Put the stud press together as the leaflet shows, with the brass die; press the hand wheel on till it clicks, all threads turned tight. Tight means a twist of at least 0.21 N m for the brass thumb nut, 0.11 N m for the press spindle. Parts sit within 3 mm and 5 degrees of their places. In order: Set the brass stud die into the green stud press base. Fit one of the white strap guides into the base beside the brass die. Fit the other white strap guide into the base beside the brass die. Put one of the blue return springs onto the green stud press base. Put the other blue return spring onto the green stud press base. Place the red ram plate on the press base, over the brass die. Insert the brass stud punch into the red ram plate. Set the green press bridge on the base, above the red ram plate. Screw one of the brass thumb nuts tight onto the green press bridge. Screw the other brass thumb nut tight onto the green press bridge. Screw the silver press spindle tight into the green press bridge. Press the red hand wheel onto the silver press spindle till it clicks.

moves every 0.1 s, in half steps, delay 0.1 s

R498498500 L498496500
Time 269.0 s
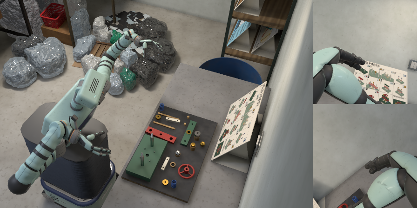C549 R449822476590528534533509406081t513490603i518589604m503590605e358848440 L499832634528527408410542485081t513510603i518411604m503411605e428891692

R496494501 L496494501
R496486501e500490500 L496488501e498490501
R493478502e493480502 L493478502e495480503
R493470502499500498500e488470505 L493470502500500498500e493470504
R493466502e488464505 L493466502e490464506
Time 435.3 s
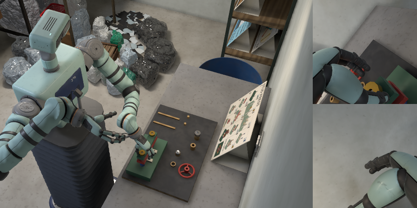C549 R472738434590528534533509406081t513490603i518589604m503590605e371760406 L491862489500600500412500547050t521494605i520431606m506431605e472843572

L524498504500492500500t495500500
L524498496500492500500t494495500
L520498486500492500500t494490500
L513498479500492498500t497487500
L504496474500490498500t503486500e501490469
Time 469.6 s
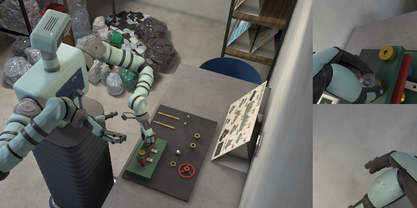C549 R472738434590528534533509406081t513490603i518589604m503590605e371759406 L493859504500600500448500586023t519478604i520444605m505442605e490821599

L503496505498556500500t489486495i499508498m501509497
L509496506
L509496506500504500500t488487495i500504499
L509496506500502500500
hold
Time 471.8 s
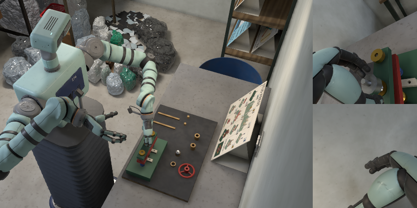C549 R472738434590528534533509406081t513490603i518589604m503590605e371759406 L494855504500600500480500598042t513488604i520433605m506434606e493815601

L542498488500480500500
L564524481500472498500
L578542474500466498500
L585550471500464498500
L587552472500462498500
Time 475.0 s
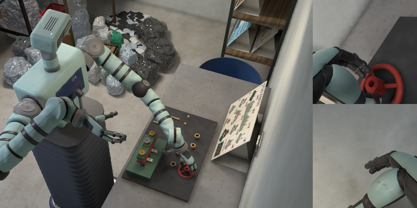C549 R472738434590528534533509406081t513490603i518589604m503590605e371759406 L543891486500600501421500561038t513486604i520435605m505436605e485824558

hold
hold
hold
Lt500495500i500505500m500505500
hold
Lt500495500i500505500m500505500
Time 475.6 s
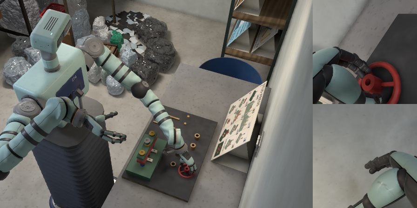C549 R472738434590528534533509406081t513490603i518589604m503590605e371759406 L543893486500600501421500561034t513484604i520438605m505438605e484824557

Lt500496500i500505500m500505500
Lt500496500i500505500m500505500
Lt500496500i500505500m500505500
Lt500496500i500505500m500505500
Lt500496500i500501500m500501500
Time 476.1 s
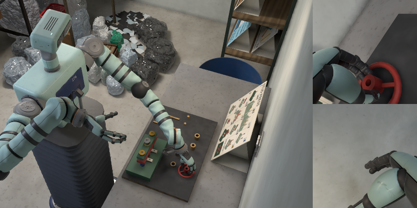C549 R472738434590528534533509406081t513490603i518589604m503590605e371759406 L543893486500600501421500561021t513478605i520445606m505445606e484824557

Lt500495499i500503499m500503499
Lt501489497i499505498m500505497
Lt501484495i499508497m499508496
hold
L497484503t501484495i499509498m500508497
L495466503
L486448507500498500500
L472430512500494500500
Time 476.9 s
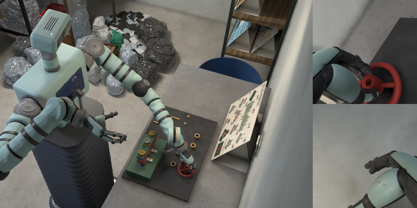C549 R472738434590528534533509406081t513490603i518589604m503590605e371759406 L542887487500600501420500560018t513476604i521446605m506446605e486824563

L461416517500492500500e521494557
L456410520500492502500e521490550
L454408518500492502500e515488539
L453408517500490502500e512486528
L453408517501490502500e511482521
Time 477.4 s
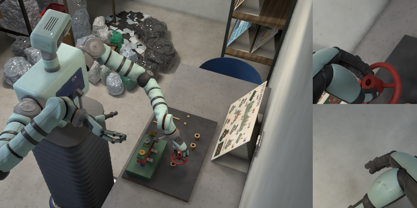C549 R472738434590528534533509406081t513490603i518589604m503590605e371759406 L530863491500600500415501553018t513476604i521446605m506446605e491822576

L452408519502490500500
L446414520502490500500
L435426523501490502500
L423446529501490502500
L411470534502490500500
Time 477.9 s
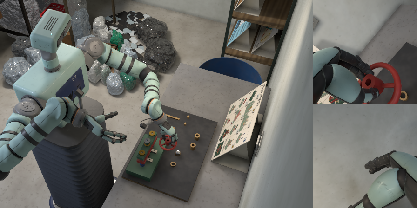C549 R472738434590528534533509406081t513490603i518589604m503590605e371759406 L514843497500600500411500545018t513476604i521446605m506446605e493819580

L407492535502490500500t503485495i497509497
L409506533501490502500
L430514526
L459524515501496502500
L482522506
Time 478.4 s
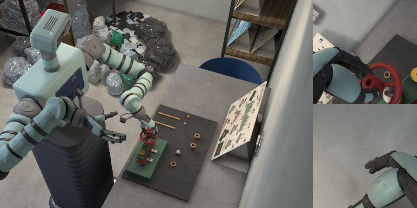C549 R472738434590528534533509406081t513490603i518589604m503590605e371759406 L494845504500600500408500538018t514477604i520446605m506446605e490825583

L493510502
hold
hold
Lt500484495i499509497
hold
L499498504498500500500
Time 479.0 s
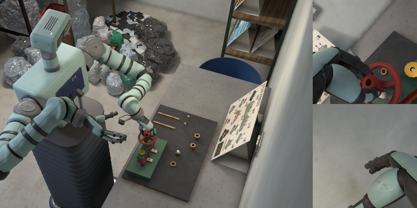C549 R472738434590528534533509406081t513490603i518589604m503590605e371759406 L493847504500600500407500538018t514477604i520446605m506446605e489825583

L501500504496500499500
L501504506494500499500
L499508506
L499510504
L500510502498500500500
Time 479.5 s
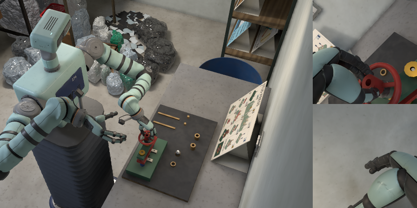C549 R472738434590528534533509406081t513490603i518589604m503590605e371759406 L494849505500600497408501538018t513477604i520446605m506446605e488827585

L500512502
L497508503
L497502503
hold
hold
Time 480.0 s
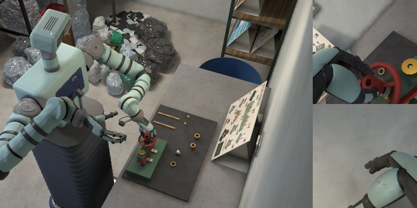C549 R472738434590528534533509406081t513490603i518589604m503590605e371759406 L494852505501600497408502538018t513477604i520446605m506446605e487828586

hold
Lt501476491i498513495m499511495
Lt502468486i497517493m499515493
L500500502
L500504502t504468485i497517493m499516493
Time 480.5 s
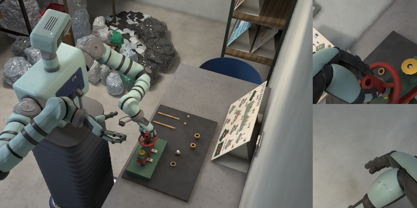C549 R472738434590528534533509406081t513490603i518589604m503590605e371759406 L494852505501600497408502538017t512476604i520447605m505447605e487828586

L499508504
L499512504
L499514504
L499518504
L500522502
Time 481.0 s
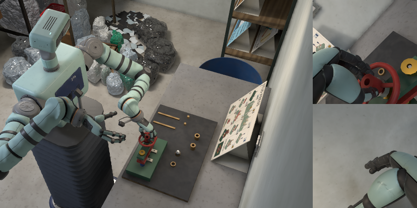C549 R472738434590528534533509406081t513490603i518589604m503590605e371759406 L493852504501600496408503538016t512475604i521447605m505446605e487828586

L501522502
L501520504
hold
L501512504
L501504504
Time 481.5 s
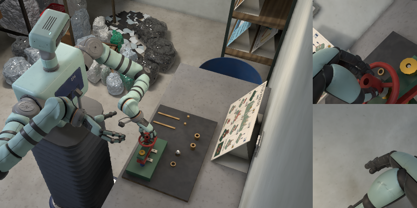C549 R471738434590528534533509406081t513490603i518589604m503590605e371759406 L493853504501600496408503538016t512475604i521448605m504446605e487829586

L501500504
L501494504
L501490504e507492498
L499488504e507490498
hold
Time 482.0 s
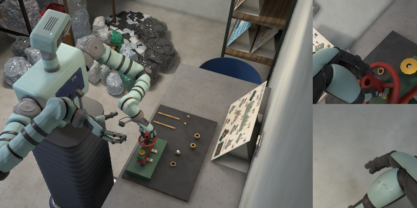C549 R472738434590528534533509406081t513490603i518589604m503590605e371760406 L494852504500600497408502538016t512476604i521448605m504447605e487828586

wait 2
Lt503475490i497512496m500513494
Lt501491498i499504499m500505498
Lt500501500i500499500m500499500
Lt500501500
Lt500501500i500499500m500498500
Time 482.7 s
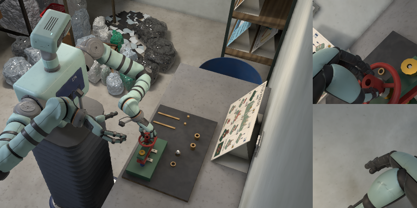C549 R472738434590528534533509406081t513490603i518589604m503590605e371759406 L494852504501600497408502538018t512477604i522446605m504446606e488828586

Lt500501500i500498500m500497500
Lt500505500i500495500m500494500
Lt500510500i499488500m500489500
Lm501491499
Li498493500
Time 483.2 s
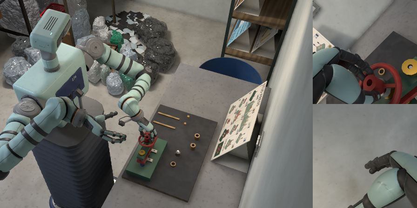C549 R472738434590528534533509406081t513490603i518589604m503590605e371759406 L494851505501600497408502538030t512482604i522440605m504439606e488827586

Li499498500
Lt501501500
L500494502
L500478502
L500460502
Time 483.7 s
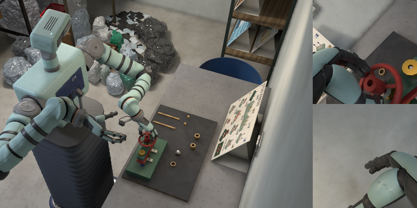C549 R472738434590528534533509406081t513490603i518589604m503590605e371759406 L494850505501600497408502538042t513488604i520433605m505434605e488827586

L499450498
L498446489500498500500
L501456469500488500500
L502470451500478500500
L502480435500472498500e513446413
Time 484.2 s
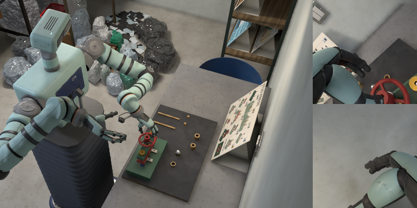C549 R472738434590528534533509406081t513490603i518589604m503590605e371759406 L494838498501600497405501530042t513488604i520433605m505434605e492820574

L503486422500468498500e515422407
L503486420500466500500e506414407
L503484422500466500500e492420407
L504484427498468500500e476442412
L502486435498472500500e468456422
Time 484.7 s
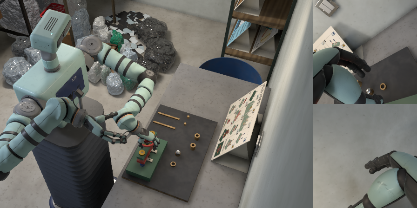C549 R472738433590528534533509406081t513490603i518589604m503590605e371760406 L495836478502600499400502501042t513488604i520433605m505434605e493802553

L502490451498480500500e473458442
L501492469496488499500e482464463
L501494488498494500500
L500496500498498500500
L499496504
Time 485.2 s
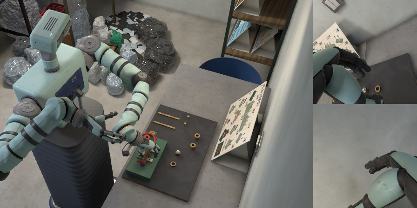C549 R472738434590528534533509406081t513490603i518589604m503590605e371759406 L496834467502600499401502487042t513488604i520433605m505434605e486792539

hold
hold
hold
hold
hold
hold
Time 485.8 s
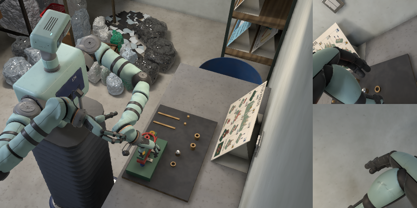C549 R472738434590528534533509406081t513490603i518589604m503590605e371759406 L496834467503600498401502487042t513488604i520433605m505434605e487792539

hold
hold
hold
hold
hold
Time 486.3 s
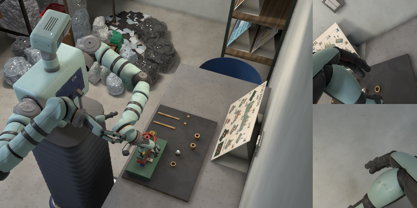C549 R472738434590528534533509406081t513490603i518589604m503590605e371759406 L496834467503600498401502487042t513488604i520433605m505434605e487792539

hold
hold
hold
hold
hold
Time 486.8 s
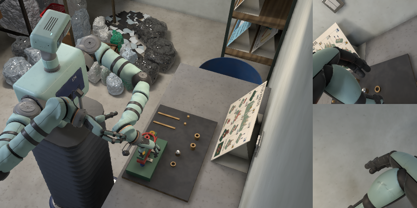C549 R472738434590528534533509406081t513490603i518589604m503590605e371759406 L496834467503600498401502487042t513488604i520433605m505434605e487792539

done
